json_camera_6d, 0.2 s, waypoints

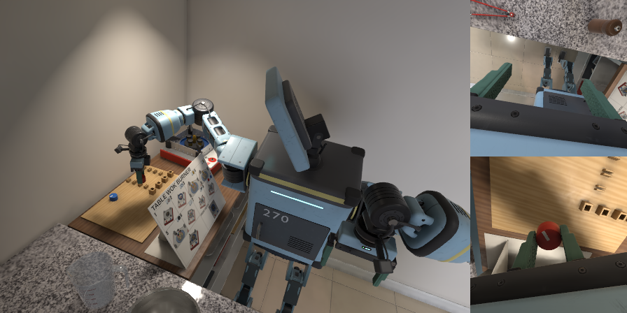R -416 94 1168, -11 83 54, -10 -55 83, 36. L 273 270 630, -10 83 54, -92 -29 26, 110. Base. Camera 1825, 10 -84 -54
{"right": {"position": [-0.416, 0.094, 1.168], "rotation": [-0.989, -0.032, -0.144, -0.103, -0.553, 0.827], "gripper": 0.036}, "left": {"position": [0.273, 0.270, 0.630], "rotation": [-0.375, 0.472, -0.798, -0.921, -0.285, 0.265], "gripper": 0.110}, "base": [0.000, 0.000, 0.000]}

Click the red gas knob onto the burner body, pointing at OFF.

{"right": {"position": [-0.406, 0.095, 1.169], "rotation": [-0.994, -0.094, -0.049, 0.010, -0.546, 0.838], "gripper": 0.000}, "left": {"position": [0.273, 0.270, 0.630], "rotation": [-0.375, 0.471, -0.798, -0.921, -0.285, 0.265], "gripper": 0.110}, "base": [0.000, 0.000, 0.000]}
